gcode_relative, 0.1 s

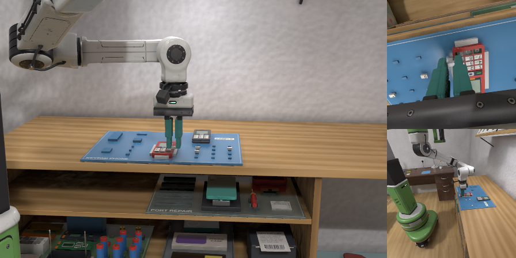R 655 -11 42, 0 0 -100, -28 96 0, 12. Base. Camera -453 -466 366, 91 33 -23, 34 -94 1

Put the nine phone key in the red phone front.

G91 G1 X-0.8 Y1.8 Z-1.0 A0.0 B0.0 C0.0 S9.8
